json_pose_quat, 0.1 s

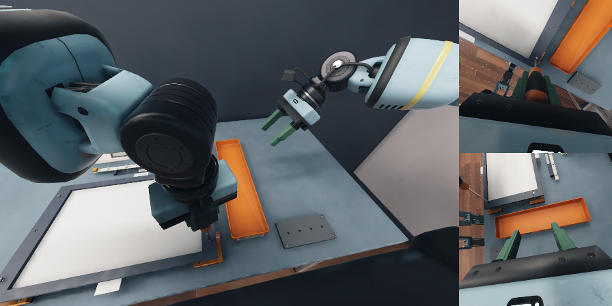R 516 -195 215, 1 64 -77, 100 0 1, 62. L 306 12 201, 1 0 -100, 27 -96 0, 29. Base. Head -10 45. Camera 182 -15 492, 70 -13 -70, -18 -98 0
{"right": {"position": [0.516, -0.195, 0.215], "rotation": [0.239, -0.663, -0.666, -0.246], "gripper": 0.062}, "left": {"position": [0.306, 0.012, 0.201], "rotation": [0.002, -0.991, -0.134, -0.003], "gripper": 0.029}, "base": [0.000, 0.000, 0.000], "head": [-0.178, 0.780]}

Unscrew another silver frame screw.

{"left": {"position": [0.306, 0.013, 0.205], "rotation": [0.001, -0.998, 0.070, -0.003], "gripper": 0.000}}
